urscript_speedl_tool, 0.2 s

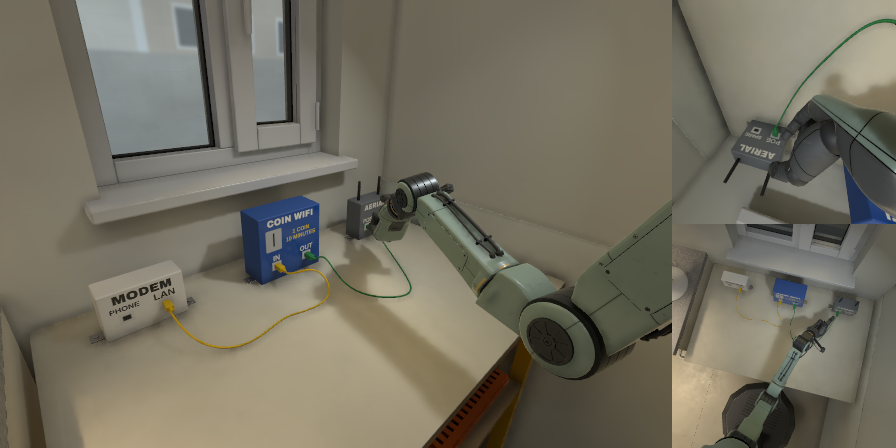R 140 342 872, -20 2 98, -1 100 -3, 27, tips 19 24 149, 20 89 150, 8 53 90, -13 48 80. Base. Camera 472, 1 40 91, 100 -3 0

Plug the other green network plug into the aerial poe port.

speedl(in_tool([0.035, -0.108, -0.121, 0.26, 0.03, 0.09]), a=5)
rq_move(190)
set_thumb([0.000, 0.000, 0.000])
set_index([0.000, 0.000, 0.000])
set_middle([0.000, 0.000, 0.000])
set_ring([0.000, 0.000, 0.000])
set_base([0.000, 0.000, 0.00])
